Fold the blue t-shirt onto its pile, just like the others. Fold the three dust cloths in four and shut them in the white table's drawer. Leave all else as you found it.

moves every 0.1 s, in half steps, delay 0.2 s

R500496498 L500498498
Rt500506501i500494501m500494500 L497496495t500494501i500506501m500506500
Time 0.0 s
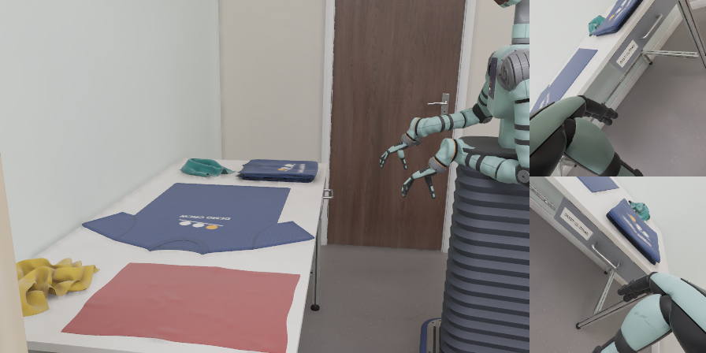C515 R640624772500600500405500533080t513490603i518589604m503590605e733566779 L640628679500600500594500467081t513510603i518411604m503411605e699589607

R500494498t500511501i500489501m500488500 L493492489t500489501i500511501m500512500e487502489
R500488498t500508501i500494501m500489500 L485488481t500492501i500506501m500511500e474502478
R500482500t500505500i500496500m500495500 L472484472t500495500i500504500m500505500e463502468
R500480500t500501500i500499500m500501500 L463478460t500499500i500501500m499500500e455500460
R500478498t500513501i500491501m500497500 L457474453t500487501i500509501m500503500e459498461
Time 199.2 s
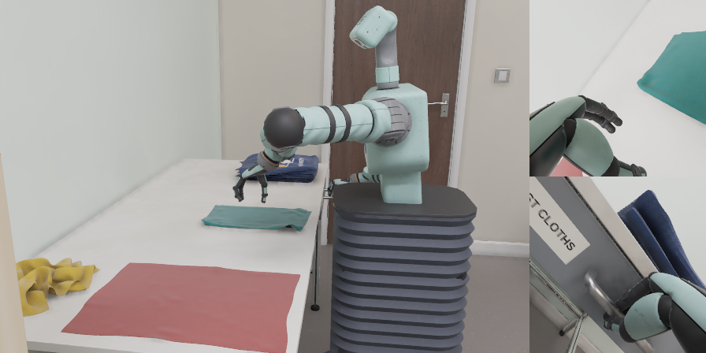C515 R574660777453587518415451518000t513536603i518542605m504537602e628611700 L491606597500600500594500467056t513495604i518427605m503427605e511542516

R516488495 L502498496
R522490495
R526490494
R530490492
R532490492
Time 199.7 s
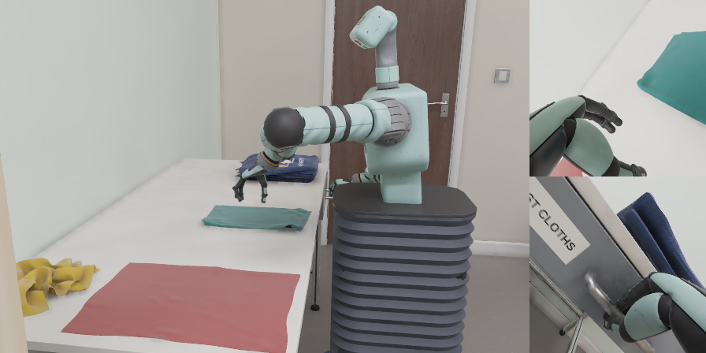C515 R576660777453587518415450518000t513536603i518542605m504537602e630611700 L491606597500600500594500467056t513495604i518427605m503427605e511542516

R532490492
R534490492
R536490492
R534490492
R534490492
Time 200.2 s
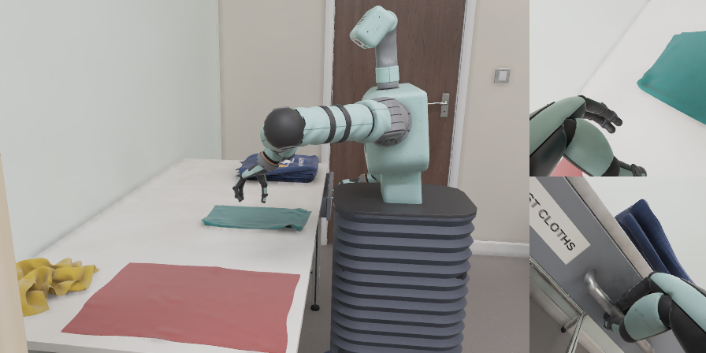C515 R583660776453587518415450518000t513536603i518542605m504537602e633610698 L491606597500600500594500467056t513495604i518427605m503427605e511542516

R534490492
R534490492
R534490492
R534492492
R534492492t506533478m500492494
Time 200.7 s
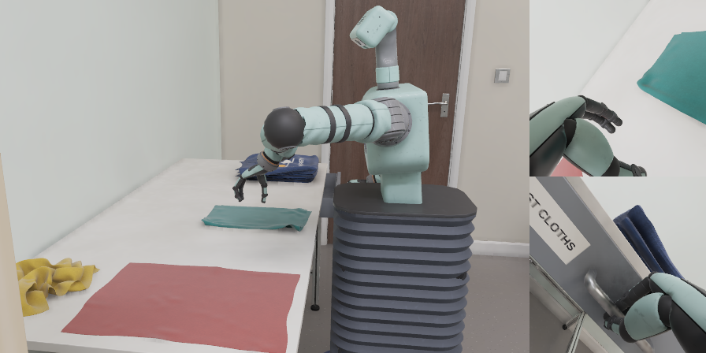C515 R592660774453586518415450518000t513536603i518542605m504537602e636608697 L491606597500600500594500467056t513495604i518427605m503427605e511542516

R534492492m500493495
R534492492
R534492492
R534492492
R534492492
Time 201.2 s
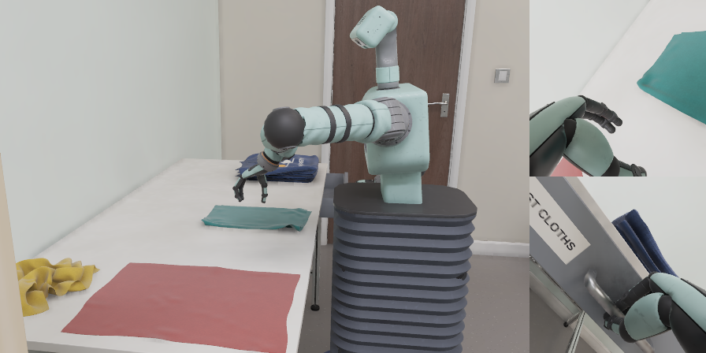C515 R600660773453586518415450518000t513536603i518542605m504537602e639606697 L491606597500600500594500467056t513495604i518427605m503427605e511542516

R532492492
R532492492
R534492492
R534492492
R532492494
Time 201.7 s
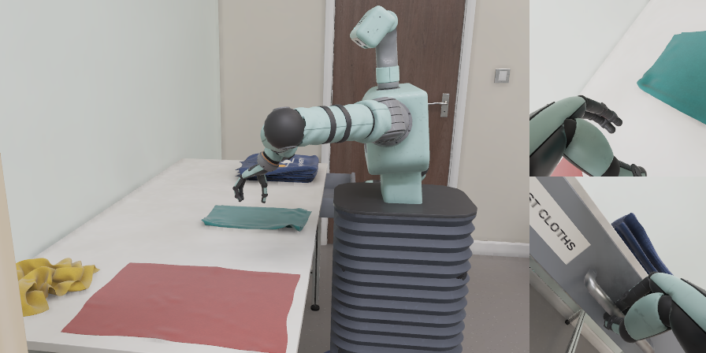C515 R609660772453587518415450518000t513537603i518542605m504537602e642605697 L491606597500600500594500467056t513495604i518427605m503427605e511542516

R528492494
R524492494
R520494495
R516494495
R512492495
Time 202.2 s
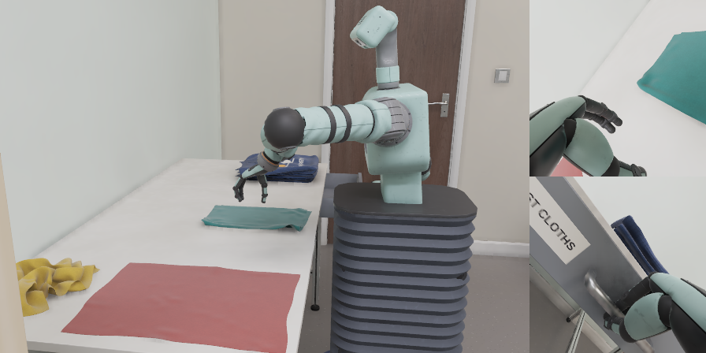C515 R616660771453586518415450518000t513536603i518542605m504537602e644603697 L491606596500600500594500467056t513495604i518427605m503427605e511542516

R508492497
hold
hold
R506494498
R508494495t506532479i497472482
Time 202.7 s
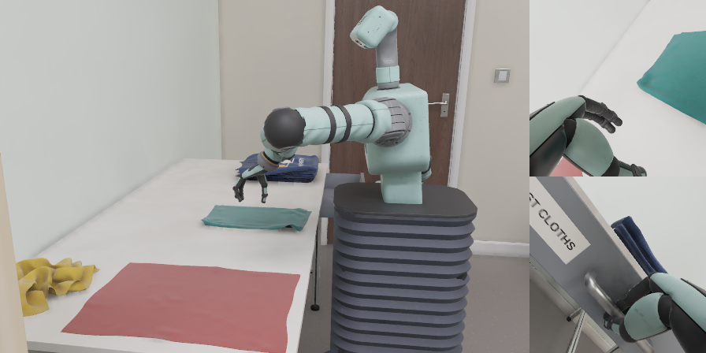C515 R618660770453587518415451518000t513537603i518542605m504537602e644602698 L491606597500600500594500467056t513495604i518427605m503427605e511542516

R510492495
R514492495
R518492495
R520492495
R520492495
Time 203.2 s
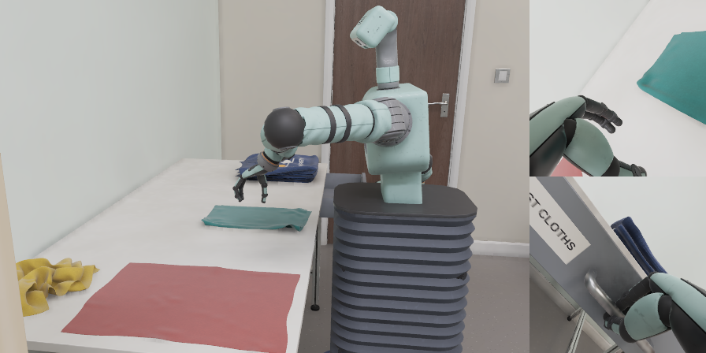C515 R620660770453587518415451518000t513537603i518542605m504537602e645602698 L491606597500600500594500467056t513495604i518427605m503427605e511542516

R520492495
R520492495
R520492495
R522492495
R522492495
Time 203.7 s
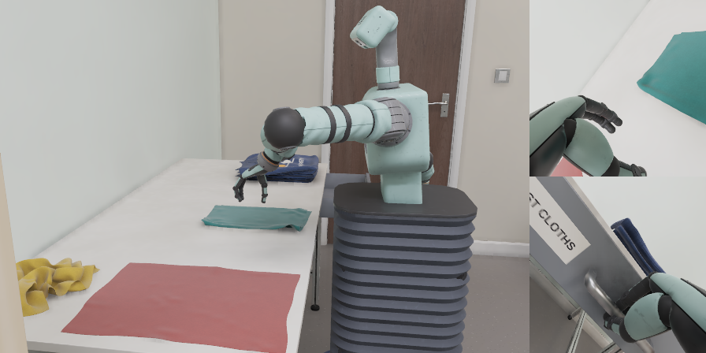C515 R625660769453587518415450518000t513536603i518541605m504537602e645601699 L491606597500600500594500467056t513495604i518427605m503427605e511542516

R520492495
R520492495
R520492495
R520492495
R520492495
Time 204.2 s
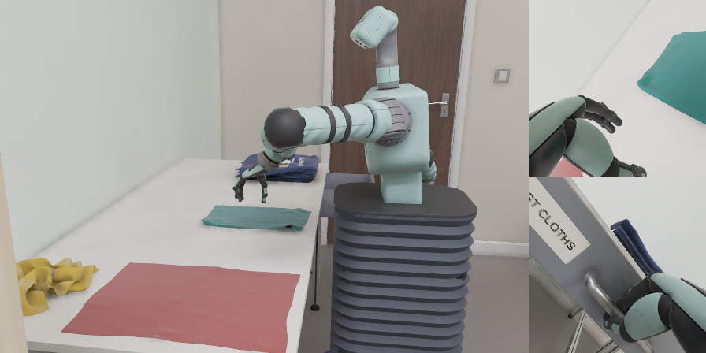C515 R630660768453587518415450518000t513536603i518541605m504537602e646599701 L491606597500600500594500467056t513495604i518427605m503427605e511542516

R520492495
R518492495e497498508
R516492495e497502508
R512494497
R510494497
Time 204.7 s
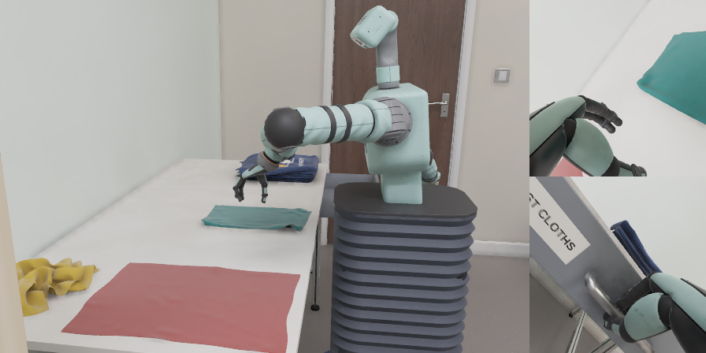C515 R634660768453586518415450518000t513536603i518541605m504537602e646598703 L491606597500600500594500467056t513495604i518427605m503427605e511542516

hold
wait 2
R504492498
R506492498500500498500
R510492495500500496500
R514492495500500494500
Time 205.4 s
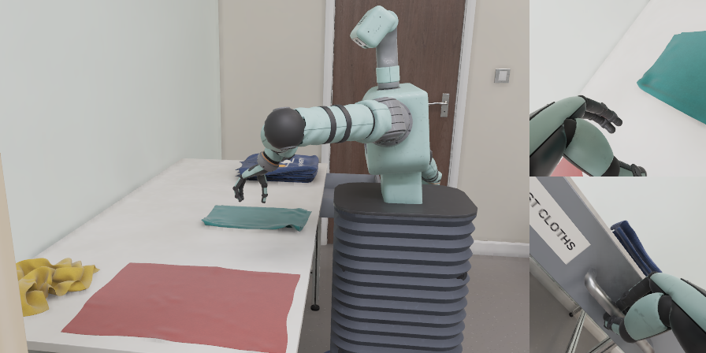C515 R636660767453587518415450518000t513536603i518541605m504537602e646598704 L491606596500600500594500467056t513495604i518427605m503427605e511542516

R516492495499500492500
R516492495499500492500
R516492495497500492500
R516492495497500492500
R516492495499500492500
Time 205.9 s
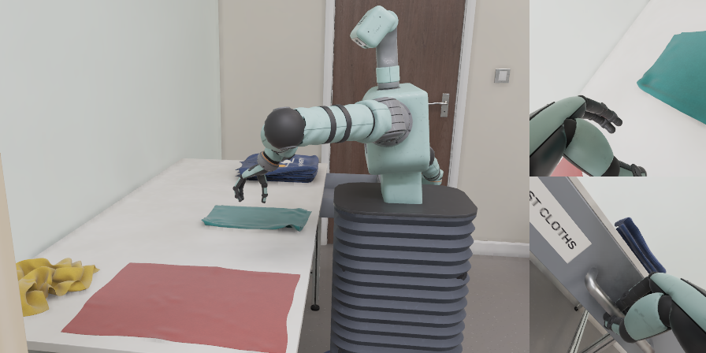C515 R639660767459589518412456518000t513536603i518541605m504537602e648597702 L491606597500600500594500467056t513495604i518427605m503427605e511542516

R516492495499500492500
R516492495499500492500
R518492495499500492500
R518492495499500492500
R516492495499500492500
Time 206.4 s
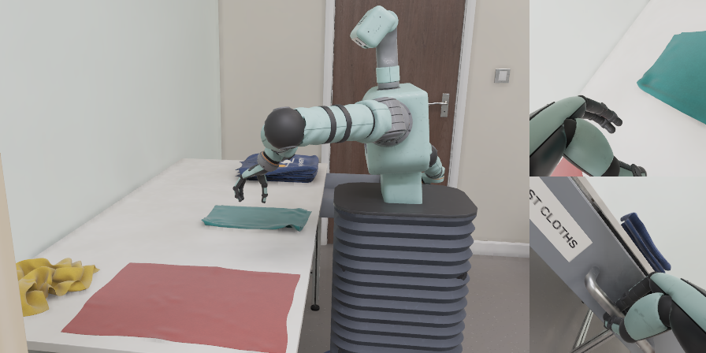C515 R643660766465592516409463519000t513536603i518541605m504537602e650596701 L491606597500600500594500467056t513495604i518427605m503427605e511542516

R516492495499500492500
R516492495497500492500
R516492495497500492500
R514492497499500492500
R510492497
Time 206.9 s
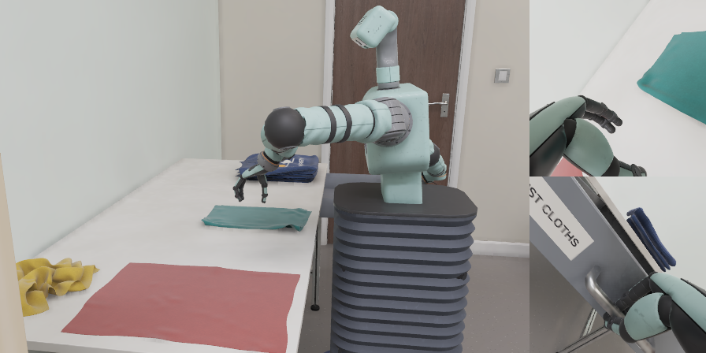C515 R647660766472595515407470520000t513536603i518541605m504537602e651595700 L491606597500600500594500467056t513495604i518427605m503427605e511542516

R506492498500500496500
R504492498500500498500
hold
hold
R504492498t504525486i497478488m500495497
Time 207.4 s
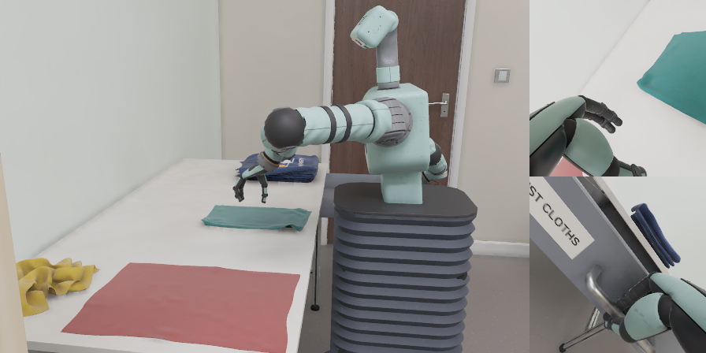C515 R649660765476596514406474521000t513536603i518541605m504537602e652594699 L491606596500600500594500467056t513495604i518427605m503427605e511542516

R506492498t501509496i499492497m500498499
R506492498t500499500i500500499m500501500
Rt500499500i500500499
Rt500499500i500501500m500502500
Rt500499500i500502500m500502500
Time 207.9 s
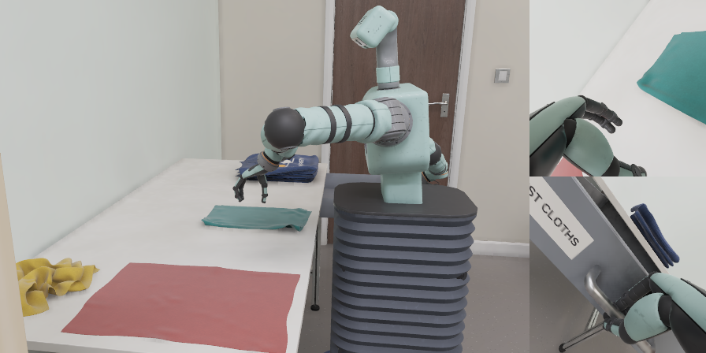C515 R650660765476596515406474521000t513534603i518543605m504538602e652594699 L491606596500600500594500467056t513495604i518427605m503427605e511542516

Rt499495500i500507500m501508501
Rt499487500i500514500m500516501
R502492496t499484501i500514500m500517501
R504488496t500490501m499514502
R504480496m499510502
